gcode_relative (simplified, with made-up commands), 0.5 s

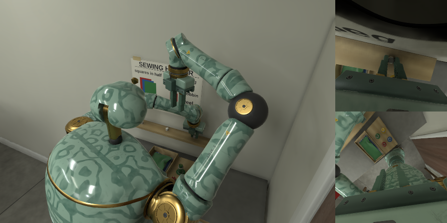R 316 -18 1354, 0 0 -100, -13 -99 0, 30. L 607 90 987, 32 12 -94, 31 -95 -1, 17. Base. Camera -196 -446 1749, 62 58 -53, 68 -73 1

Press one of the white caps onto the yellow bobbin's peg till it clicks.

T2 G91 G1 X-13.7 Y-4.9 Z17.5 A0.0 B0.0 C0.0 S9.5
